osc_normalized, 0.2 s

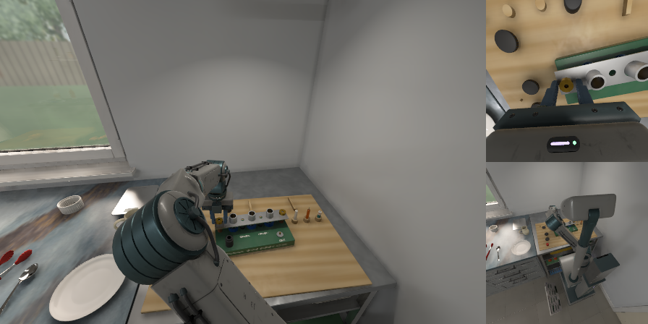R 534 154 1002, 0 0 -100, -10 -99 0, 35. Base. Camera 14 137 1538, 87 -13 -48, -14 -99 0

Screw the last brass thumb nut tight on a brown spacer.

[0.000, 0.000, 0.000, 0.000, -0.001, 0.095, 0.27, 0.000, 0.000, 0.000]
